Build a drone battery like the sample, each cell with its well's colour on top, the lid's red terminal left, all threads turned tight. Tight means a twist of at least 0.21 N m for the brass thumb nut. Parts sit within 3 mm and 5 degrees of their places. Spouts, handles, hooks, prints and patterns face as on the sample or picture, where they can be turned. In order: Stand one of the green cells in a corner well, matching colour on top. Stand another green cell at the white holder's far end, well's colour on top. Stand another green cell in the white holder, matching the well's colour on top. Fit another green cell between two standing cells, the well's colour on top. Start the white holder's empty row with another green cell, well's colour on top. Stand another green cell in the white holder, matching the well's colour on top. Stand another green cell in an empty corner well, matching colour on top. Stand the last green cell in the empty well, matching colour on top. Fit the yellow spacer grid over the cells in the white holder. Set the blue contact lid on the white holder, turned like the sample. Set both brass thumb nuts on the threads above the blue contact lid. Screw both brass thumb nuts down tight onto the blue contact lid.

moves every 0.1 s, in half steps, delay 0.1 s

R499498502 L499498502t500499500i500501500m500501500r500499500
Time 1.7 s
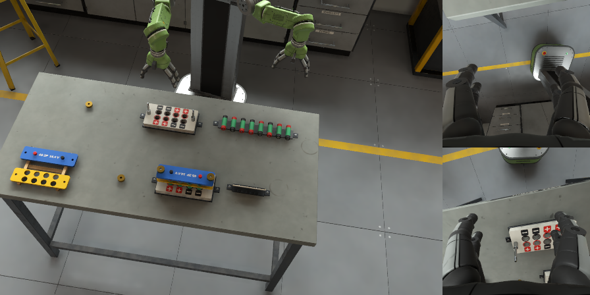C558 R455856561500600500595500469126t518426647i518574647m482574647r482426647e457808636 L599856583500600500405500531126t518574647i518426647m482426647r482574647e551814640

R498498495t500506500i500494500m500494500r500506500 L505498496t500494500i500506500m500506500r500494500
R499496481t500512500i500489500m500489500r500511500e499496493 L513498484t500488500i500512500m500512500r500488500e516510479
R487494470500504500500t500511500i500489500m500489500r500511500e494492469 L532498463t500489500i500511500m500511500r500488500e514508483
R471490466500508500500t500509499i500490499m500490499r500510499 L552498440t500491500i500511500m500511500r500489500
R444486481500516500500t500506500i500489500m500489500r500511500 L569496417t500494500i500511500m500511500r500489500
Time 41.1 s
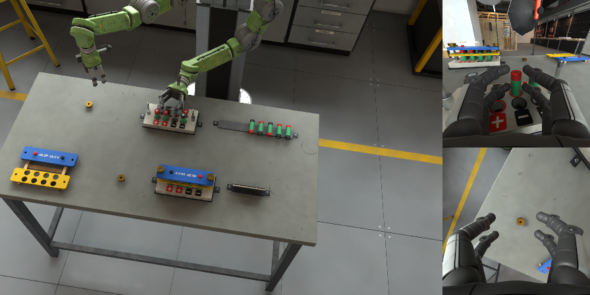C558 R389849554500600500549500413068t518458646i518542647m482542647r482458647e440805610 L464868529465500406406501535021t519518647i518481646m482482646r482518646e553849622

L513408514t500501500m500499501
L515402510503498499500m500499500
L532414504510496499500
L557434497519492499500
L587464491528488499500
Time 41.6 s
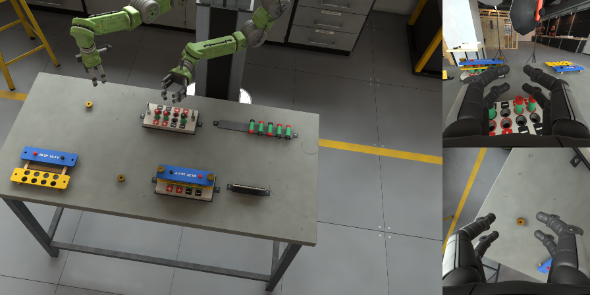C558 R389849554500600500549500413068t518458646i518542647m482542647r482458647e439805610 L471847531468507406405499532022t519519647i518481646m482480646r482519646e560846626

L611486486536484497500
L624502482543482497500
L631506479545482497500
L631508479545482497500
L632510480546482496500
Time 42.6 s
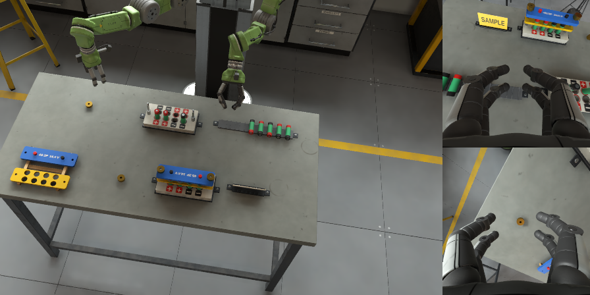C558 R389849554500600500549500413068t518458646i518542647m482542647r482458647e439805610 L535851521491575434400492504022t519519647i518481646m482480646r482519646e568834628

L637510476546506496500
L637510476546510496500
L637512476549510495500
L635512475547510494500
L633512475547512494500
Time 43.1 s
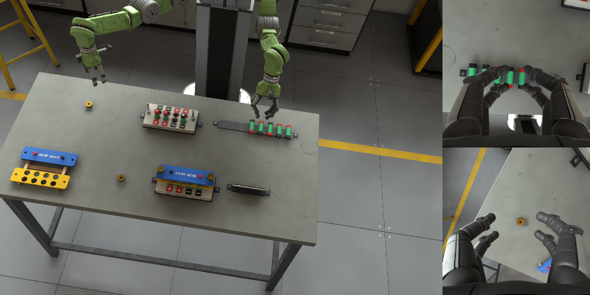C558 R389849554500600500549500413068t518458646i518542647m482542647r482458647e439805610 L573855514490596474401492510022t519519647i518481646m482480646r482519646e571822606

L624516479543512497500
L610524483539510496500
L584544489530506496500
L554560493518504496500
L529568498508502498500
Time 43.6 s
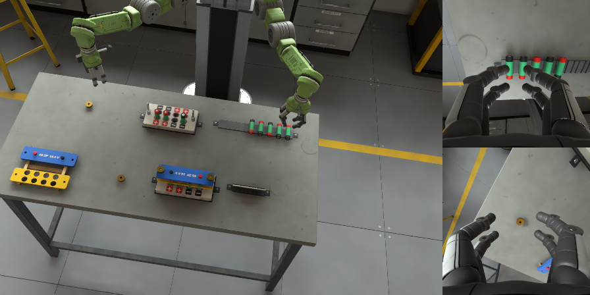C558 R390849554500600500549500413068t518458646i518542647m482542647r482458647e440805610 L594863511491600501401491514022t519519647i518481646m482480646r482519646e581811585

L511568501
L501556503
L498540503
L499518502
L502506501
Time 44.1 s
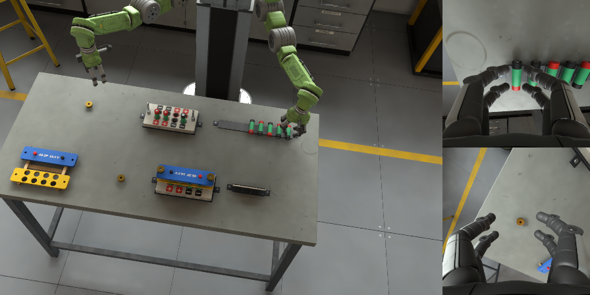C558 R389849554500600500549500413068t518458646i518542647m482542647r482458647e440805610 L596875511491600501401491514022t519519647i518481646m482480646r482519646e582816585

hold
hold
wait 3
L498500503
hold
hold
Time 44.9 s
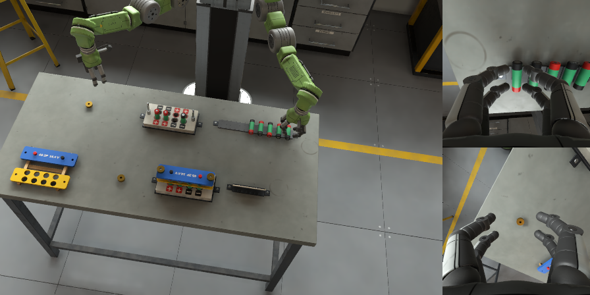C558 R389849554500600500549500413068t518458646i518542647m482542647r482458647e440805610 L595876511491600501401491514022t519519647i518481646m482480646r482519646e581817585

hold
L501502503
L499506502
L498512503500502500500
L498516503
L498520503
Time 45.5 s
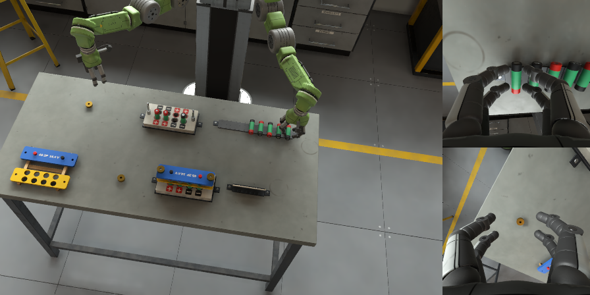C558 R389849554500600500549500413068t518458646i518542647m482542647r482458647e440805610 L595878511491600502402491515022t519519647i518481646m482480646r482519646e581818585

L499520502
L499514502
L500508500
hold
hold
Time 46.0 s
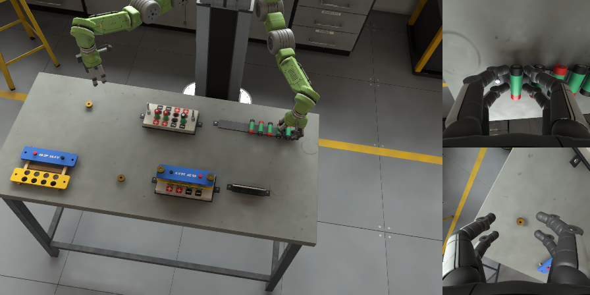C558 R389849554500600500549500413068t518458646i518542647m482542647r482458647e440805610 L595882511491600502402491515022t519519647i518481646m482480646r482519646e581819585

hold
hold
Lt500495500i500504500m500505500r500496500
hold
Lt500495500m500505500r500496500
L501500503t500497499m500503499r500497499
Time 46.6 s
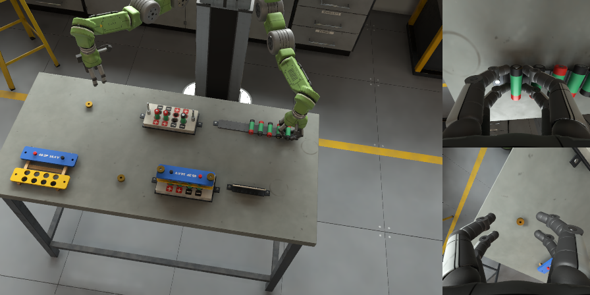C558 R389849554500600500549500413068t518458646i518542647m482542647r482458647e440805610 L595882511491600501402491515018t519516647i518482647m482483647r482517647e581819585

Lt500492496i500510496m500510496r500490496
Lt500487494i500517493m500518492r500483493
L501494503t499486494i500520492m500520492r500481492
L501482503i500519492m500519492
L501460503
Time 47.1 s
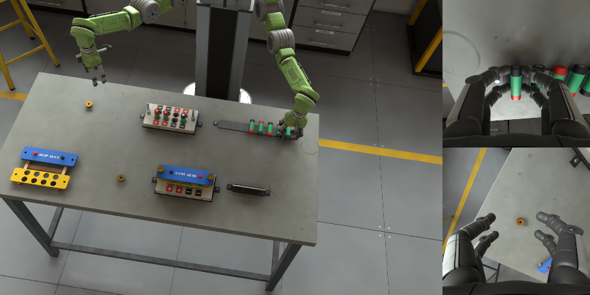C558 R389849554500600500549500413068t518458646i518542647m482542647r482458647e440805610 L595881511491600502402491515015t518515646i518484646m482484646r482516646e581819585

L502436501
L501416503
L498404503
L484406505496500500500
L461418508487500502500
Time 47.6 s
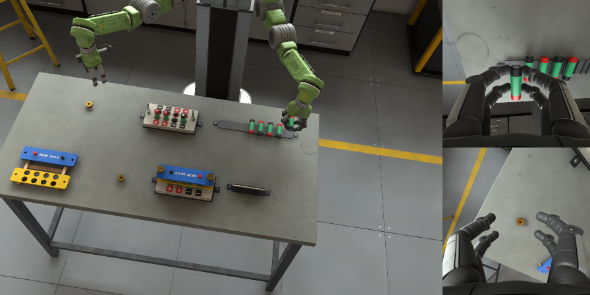C558 R389849554500600500549500413068t518458646i518542647m482542647r482458647e440805610 L594860511492600500402492515015t518515646i518484646m482484646r482516646e581810586

L431440512476498503500
L401460518465498506500
L380476523456498505500
L368484523451498505500
L365488521451498505500
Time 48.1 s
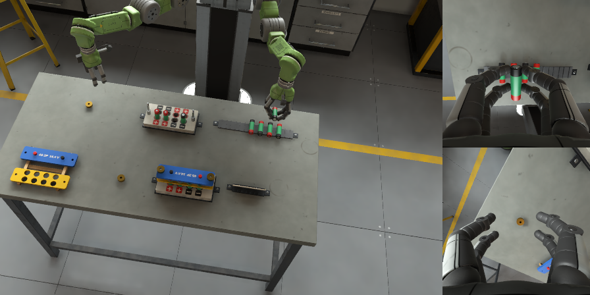C558 R389849554500600500549500413068t518458646i518542647m482542647r482458647e439805610 L568850514489594468401494516015t518515646i518484646m482484646r482516646e571821606

L365488521450498507500
L365490521449498509500
L365490521448498508500
L365490521448498508500
L363490520448500508500
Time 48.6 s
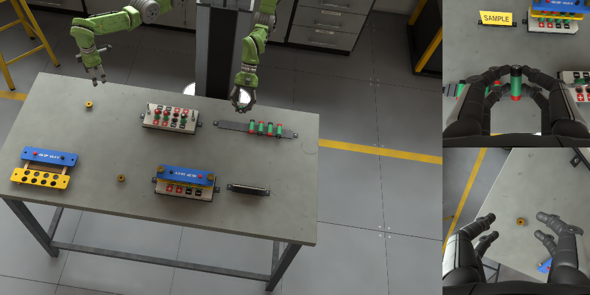C558 R389849554500600500549500413068t518458646i518542647m482542647r482458647e439805610 L533847518487571431401497515015t518515646i518484646m482484646r482516646e568834627

L363490520449500506500
L364490518449500506500
L362492517448498508500
L362494517448498508500
L364494518449500506500
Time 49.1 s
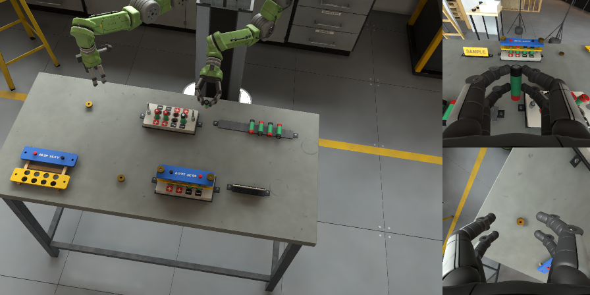C558 R389849554500600500549500413068t518458646i518542647m482542647r482458647e439805610 L498844522486533407401499515015t518515646i518484646m482484646r482516646e565842628

L373498519453500506500
L393512516460500505500
L421530511468500505500
L455554507480500503500
L481572505490502501500
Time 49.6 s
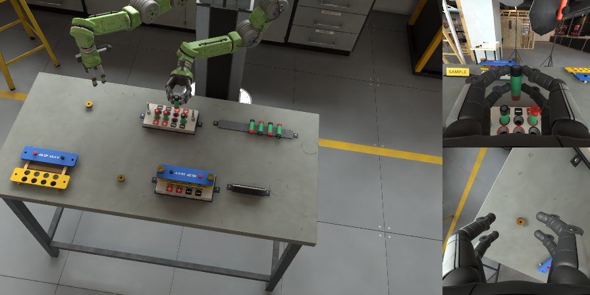C558 R389849554500600500549500413068t518458646i518542647m482542647r482458647e440805610 L473849525486501401401500514015t518515646i518484646m482484646r482516646e551846622

L498580503
L503576502
L504562500
L502542501
L502522501
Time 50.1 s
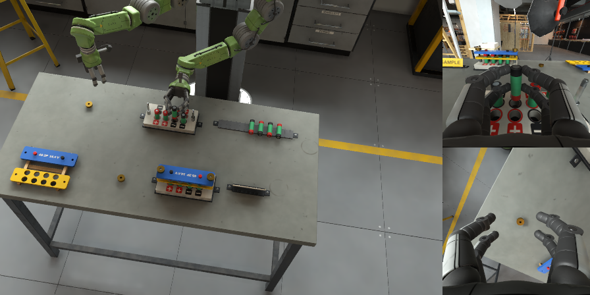C558 R389849554500600500549500413068t518458646i518542647m482542647r482458647e440805610 L472867525485500401401500515015t518515646i518484646m482484646r482516646e549848620

hold
hold
hold
hold
hold
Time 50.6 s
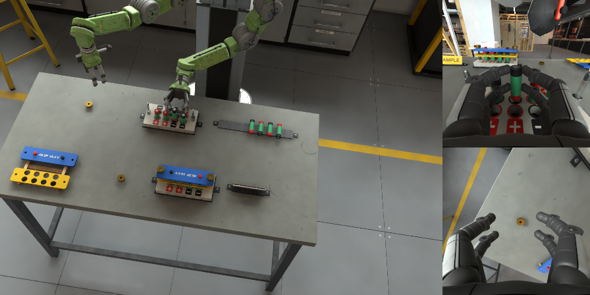C558 R389849554500600500549500413068t518458646i518542647m482542647r482458647e440805610 L472868525485500401401500515015t518515646i518484646m482484646r482516646e549848620

L503498499
hold
hold
hold
L503500502t501487494i499518492m499519492r499482492
L503504502i499518492m499519492r499482492
